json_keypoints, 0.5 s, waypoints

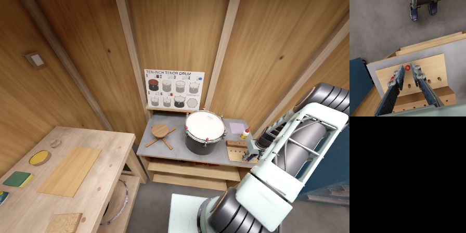R 407 -312 33, 0 0 -100, 0 100 0, 23. Base. Camera 0 144 809, 70 7 -71, 11 -99 0
{"arm": {"points": [407.6, -312.4, 153.1, 407.2, -333.6, 33.0, 407.4, -290.9, 33.1]}, "base": [0.0, 0.0, 0.000]}

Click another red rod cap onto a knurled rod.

{"arm": {"points": [407.8, -312.4, 153.3, 407.3, -325.7, 33.3, 407.6, -299.0, 33.3]}}
